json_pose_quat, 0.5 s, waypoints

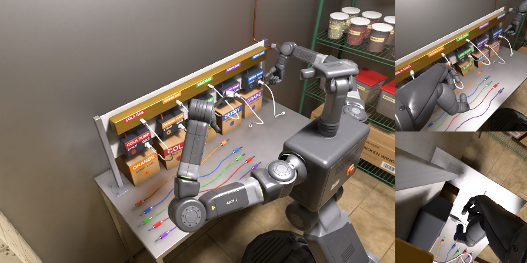R 566 -375 217, 21 83 -52, 1 -54 -84, 14, tips 16 27 106, 17 68 108, 6 44 66, -10 42 59, -22 41 53. L 313 239 406, -8 -39 -92, -95 31 -5, 18, tips 17 -24 106, 17 -70 107, 6 -43 74, -10 -41 66, -21 -39 59. Base. Camera -333 810 1103, 61 -46 -64, -64 -76 -6
{"right": {"position": [0.566, -0.375, 0.217], "rotation": [0.480, -0.871, 0.047, -0.094], "gripper": 0.014, "thumb": [0.016, 0.027, 0.106], "index": [0.017, 0.068, 0.108], "middle": [0.006, 0.044, 0.066], "ring": [-0.010, 0.042, 0.059], "little": [-0.022, 0.041, 0.053]}, "left": {"position": [0.313, 0.239, 0.406], "rotation": [0.147, 0.573, -0.794, 0.137], "gripper": 0.018, "thumb": [0.017, -0.024, 0.106], "index": [0.017, -0.070, 0.107], "middle": [0.006, -0.043, 0.074], "ring": [-0.010, -0.041, 0.066], "little": [-0.021, -0.039, 0.059]}, "base": [0.000, 0.000, 0.000]}

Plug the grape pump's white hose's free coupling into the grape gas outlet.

{"right": {"position": [0.475, -0.384, 0.265], "rotation": [0.461, -0.879, -0.035, -0.115], "gripper": 0.018, "thumb": [0.017, 0.024, 0.106], "index": [0.017, 0.071, 0.107], "middle": [0.006, 0.044, 0.074], "ring": [-0.010, 0.040, 0.065], "little": [-0.022, 0.039, 0.059]}, "left": {"position": [0.299, 0.084, 0.280], "rotation": [0.252, 0.716, -0.650, 0.029], "gripper": 0.019, "thumb": [0.016, -0.024, 0.107], "index": [0.017, -0.070, 0.108], "middle": [0.006, -0.044, 0.074]}}
